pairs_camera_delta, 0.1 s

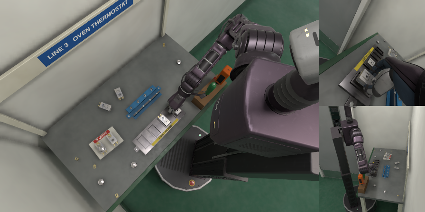R 81 15 1006, -6 32 94, -68 68 -28, 25, tips 13 20 104, 19 57 105, 5 57 105, -9 35 47, -18 35 43. Base. Camera 1824, 6 -32 -95

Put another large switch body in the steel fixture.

position x=+0 y=+1 z=+3 rotation rx=+0.0 ry=-0.1 rz=+0.0 grip=-15 thumb thumb_x=+2 thumb_y=+21 thumb_z=-6 index index_x=-1 index_y=-10 index_z=-3 middle middle_x=+0 middle_y=-10 middle_z=-4 ring ring_x=+0 ring_y=+0 ring_z=+0 little little_x=+0 little_y=+0 little_z=+0
